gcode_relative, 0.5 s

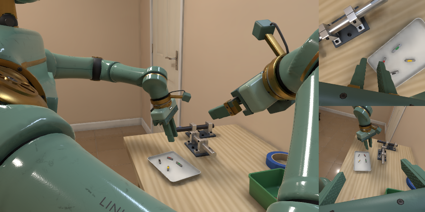R 497 -162 306, 11 88 -46, 92 9 39, 110. L 525 174 83, 29 -5 -95, -73 -66 -19, 22. Camera 155 -549 439, 39 87 -29, 91 -40 0

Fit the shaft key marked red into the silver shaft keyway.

T1 G91 G1 X0.0 Y-0.1 Z0.0
T2 G91 G1 X-15.3 Y-13.0 Z-37.0 A2.2 B15.0 C-9.0 S21.7
